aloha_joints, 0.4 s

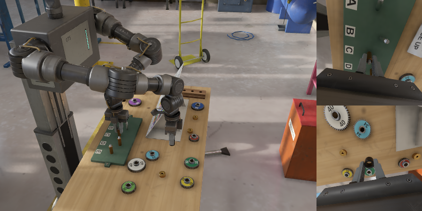R joints 85 2 -113 63 -68 5 147, 585 -78 115, 0 0 -100, -11 99 0, 26. L joints 77 -12 -121 109 -67 -21 125, 287 -15 55, 0 0 -100, 100 7 0, 16. Torso joints 924. Base. Camera 844 -1042 988, -26 78 -56, 95 30 -2
[1.343, -0.215, -2.109, 1.897, -1.175, -0.362, 2.174, 0.14, 1.487, 0.041, -1.964, 1.108, -1.181, 0.096, 2.559, 0.23, 0.924, 0.000, 0.000, 0.000]

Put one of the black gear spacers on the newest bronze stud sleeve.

[1.340, -0.215, -2.112, 1.892, -1.173, -0.364, 2.170, 0.26, 1.488, 0.041, -1.964, 1.108, -1.182, 0.096, 2.559, 0.00, 0.924, 0.000, 0.000, 0.000]
